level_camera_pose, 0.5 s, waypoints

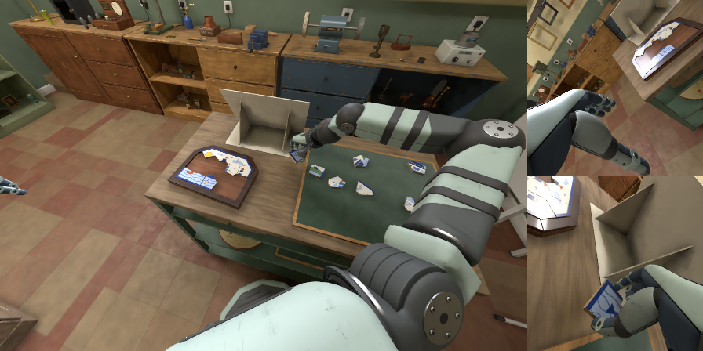R 129 490 473, 0 100 0, -46 0 89, 32, tips 12 10 104, 12 70 105, 5 38 53, -8 36 47. L -486 291 134, 0 100 1, -15 1 -99, 81, tips 13 10 103, 18 -89 104, 3 -90 105, -11 -90 102. Base. Head -21 53. Camera 565, 0 80 61, 100 0 0
R532622368500600500454500589032t500500500i500500500m500500500r500500500 L378573284500600501485501401081t500500500i500500500m500500500r500500500 B500500500 E500500

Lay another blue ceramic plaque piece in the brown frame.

R517622365499600498416500555017t500513498i502488499m500499501 L379573283
